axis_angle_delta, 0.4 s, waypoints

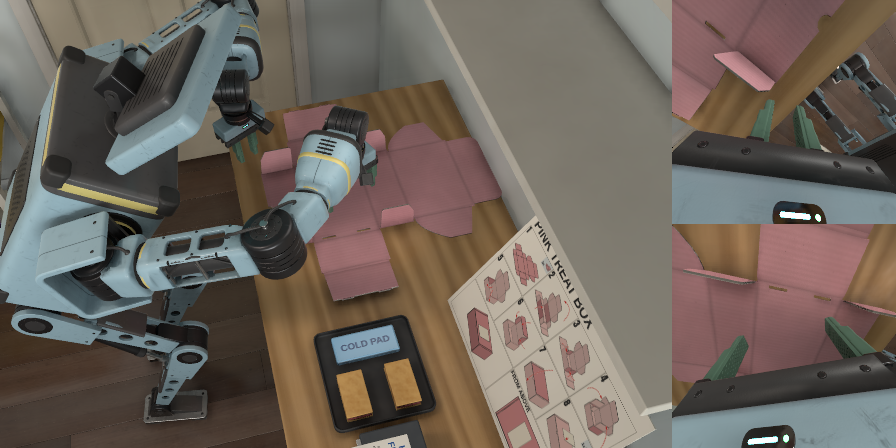R 573 -49 90, 1 -1 -100, -87 -50 0, 108. L 353 114 86, 3 0 -100, -84 -55 -3, 28. Base. Camera 447 -999 1271, 6 59 -80, 99 -13 -3

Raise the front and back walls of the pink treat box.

right position: 5.5 1.9 -3.6; rotation: 0.02 -0.08 -1.00 23.9
left position: -1.2 -0.2 -3.4; rotation: 0.06 -0.11 -0.99 23.2
base: 0.0 0.1 0.0
